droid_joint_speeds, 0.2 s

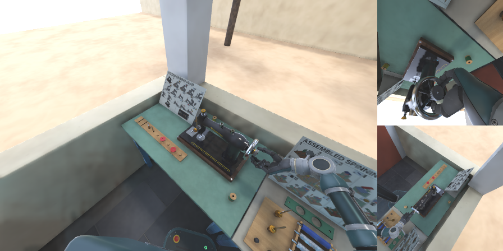R joints 8 51 -13 88 105 -69 122, 512 -236 228, 50 87 0, -25 14 -96, 47, tips 15 15 124, 24 77 125, 6 78 125, -10 40 63, -22 39 58. Torso joints 839. Base. Head 13 49. Camera 128 12 798, 65 15 -75, 22 -98 0

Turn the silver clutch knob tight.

[-0.01, 0.01, 0.01, 0.01, 0.00, 0.00, -0.01, 0.50, 0.000, 0.000, 0.000, 0.000, 0.000, 0.000, 0.000, 0.000, 0.000, 0.000, 0.000, 0.008, 0.001, 0.000, 0.007, 0.000, 0.000, 0.000, 0.00, 0.00, 0.00]
